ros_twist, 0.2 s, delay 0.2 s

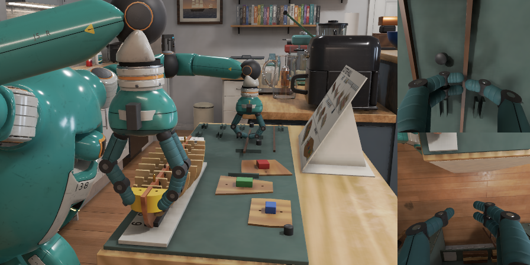R 435 -466 166, 2 1 -100, 100 0 2, 34, tips 0 -26 145, 12 25 146, -12 25 147. L 527 460 20, 0 -4 -100, -100 0 0, 2, tips 0 11 129, 12 -8 130, -12 -8 130. Base. Camera 596 -1004 384, -16 96 -23, 99 16 0

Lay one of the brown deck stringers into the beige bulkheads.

right_twist: {linear: {x: 0.000, y: 0.000, z: 0.000}, angular: {x: 0.00, y: 0.00, z: 0.00}}
right_gripper: {position: 0.034}
right_thumb: {thumb_x: 0.000, thumb_y: 0.000, thumb_z: 0.000}
right_index: {index_x: 0.000, index_y: 0.000, index_z: 0.000}
right_middle: {middle_x: 0.000, middle_y: 0.000, middle_z: 0.000}
left_twist: {linear: {x: -0.051, y: -0.158, z: 0.103}, angular: {x: 0.00, y: 0.00, z: 0.00}}
left_gripper: {position: 0.000}
left_thumb: {thumb_x: 0.000, thumb_y: 0.000, thumb_z: 0.000}
left_index: {index_x: 0.000, index_y: 0.000, index_z: 0.000}
left_middle: {middle_x: 0.000, middle_y: 0.000, middle_z: 0.000}
cmd_vel: {linear: {x: 0.000, y: 0.000}, angular: {z: 0.00}}
